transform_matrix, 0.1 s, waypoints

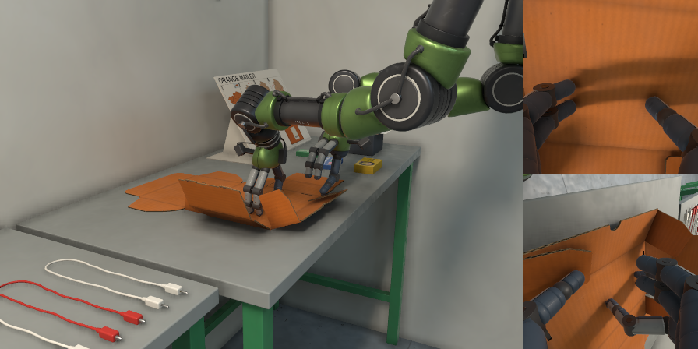R 444 -34 66, 9 71 -69, 8 69 72, 53, tips 0 -36 146, 12 34 147, -12 34 146. L 543 42 20, 7 1 -100, -5 -100 -1, 71, tips 0 45 145, 12 -44 147, -12 -43 146. Base. Camera 39 954 387, 47 -84 -28, -87 -49 -1
right matrix: -0.993 0.083 0.089 0.444 0.122 0.689 0.714 -0.034 -0.002 0.720 -0.694 0.066; gripper: 0.053; thumb: 0.000 -0.036 0.146; index: 0.012 0.034 0.147; middle: -0.012 0.034 0.146
left matrix: 0.996 -0.050 0.069 0.543 -0.050 -0.999 0.008 0.042 0.068 -0.012 -0.998 0.020; gripper: 0.071; thumb: 0.000 0.045 0.145; index: 0.012 -0.044 0.147; middle: -0.012 -0.043 0.146
base: 0.000 0.000 0.000

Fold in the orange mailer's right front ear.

right matrix: -0.992 0.086 0.088 0.462 0.123 0.687 0.716 -0.055 0.001 0.722 -0.692 0.101; index: 0.012 0.035 0.147; middle: -0.012 0.034 0.147
left matrix: 0.996 -0.052 0.073 0.542 -0.054 -0.998 0.027 0.043 0.072 -0.030 -0.997 0.007; gripper: 0.082; thumb: 0.000 0.053 0.146; index: 0.012 -0.043 0.146; middle: -0.012 -0.047 0.147
base: 0.000 0.000 -0.001
